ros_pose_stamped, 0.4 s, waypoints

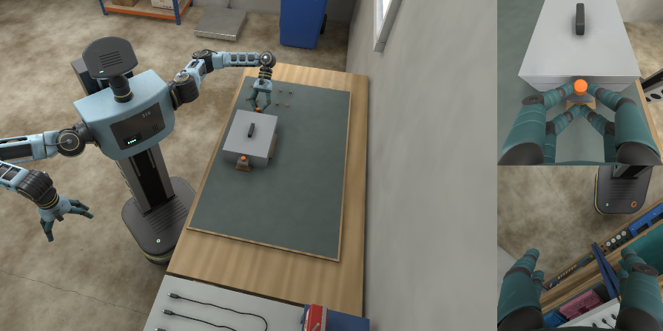R 295 -369 144, 0 0 -100, 0 100 0, 112, tips 19 -66 131, 19 66 131, -19 66 131, -19 -66 131. L 212 514 74, 44 -57 -69, -79 -61 0, 14, tips 18 15 131, 19 -15 131, -19 -6 130, -19 6 130. Base. Camera 1062 -236 1135, -47 38 -80, 62 78 1
right_pose: {position: {x: 0.2954, y: -0.3693, z: 0.1444}, orientation: {x: 0.000, y: -1.000, z: 0.000, w: 0.001}}
right_gripper: {position: 0.1117}
right_thumb: {thumb_x: 0.0186, thumb_y: -0.0659, thumb_z: 0.1312}
right_index: {index_x: 0.0186, index_y: 0.0657, index_z: 0.1312}
right_middle: {middle_x: -0.0186, middle_y: 0.0657, middle_z: 0.1312}
right_ring: {ring_x: -0.0186, ring_y: -0.0657, ring_z: 0.1312}
left_pose: {position: {x: 0.2119, y: 0.5137, z: 0.0742}, orientation: {x: 0.826, y: -0.406, z: 0.352, w: 0.171}}
left_gripper: {position: 0.0144}
left_thumb: {thumb_x: 0.0183, thumb_y: 0.0154, thumb_z: 0.1309}
left_index: {index_x: 0.0186, index_y: -0.0152, index_z: 0.1309}
left_middle: {middle_x: -0.0186, middle_y: -0.0060, middle_z: 0.1303}
left_ring: {ring_x: -0.0186, ring_y: 0.0061, ring_z: 0.1305}
base: {forward: 0.0000, left: 0.0000, turn_left: 0.000}

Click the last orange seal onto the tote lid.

right_pose: {position: {x: 0.2954, y: -0.3694, z: 0.1443}, orientation: {x: 0.000, y: -1.000, z: 0.000, w: 0.001}}
left_pose: {position: {x: 0.2118, y: 0.5136, z: 0.0644}, orientation: {x: 0.826, y: -0.406, z: 0.352, w: 0.171}}
left_gripper: {position: 0.0000}
left_thumb: {thumb_x: 0.0183, thumb_y: 0.0105, thumb_z: 0.1294}
left_index: {index_x: 0.0186, index_y: -0.0059, index_z: 0.1277}
left_middle: {middle_x: -0.0186, middle_y: 0.0006, middle_z: 0.1272}
left_ring: {ring_x: -0.0186, ring_y: -0.0006, ring_z: 0.1273}
